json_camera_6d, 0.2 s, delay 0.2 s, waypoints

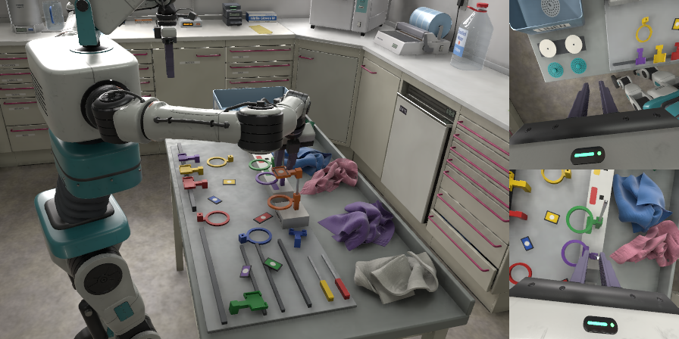R 83 4 1318, -8 65 75, 97 -13 21, 25. L -297 -341 1577, -3 87 49, 24 48 -84, 24. Base. Camera 738, 3 -87 -49
{"right": {"position": [0.083, 0.004, 1.318], "rotation": [-0.237, -0.746, 0.622, 0.968, -0.131, 0.212], "gripper": 0.025}, "left": {"position": [-0.297, -0.341, 1.577], "rotation": [0.969, -0.093, 0.227, 0.244, 0.483, -0.841], "gripper": 0.024}, "base": [0.000, 0.000, 0.000]}

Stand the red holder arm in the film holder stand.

{"right": {"position": [0.085, -0.009, 1.304], "rotation": [-0.236, -0.747, 0.622, 0.969, -0.130, 0.212], "gripper": 0.025}, "left": {"position": [-0.297, -0.341, 1.576], "rotation": [0.969, -0.093, 0.227, 0.244, 0.484, -0.841], "gripper": 0.024}, "base": [0.000, 0.000, 0.000]}
